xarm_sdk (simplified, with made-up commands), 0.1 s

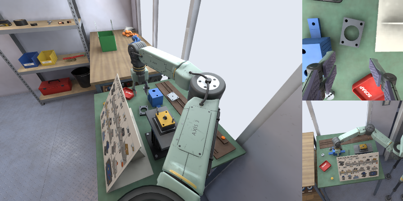R 821 63 129, 0 0 -100, -33 94 0, 58. Base. Head 0 42. Camera 238 1 586, 74 0 -67, 0 -100 0
arm.set_servo_cartesian([820.9, 62.6, 129.2, -179.9, 0.1, -160.9])
arm.set_gripper_position(409)
base.move(0.0, 0.0, 0.0)
head.move(0.0, 42.0)

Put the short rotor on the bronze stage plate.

arm.set_servo_cartesian([821.6, 61.7, 128.1, -180.1, 0.0, -160.9])
base.move(19.8, -24.3, 0.9)
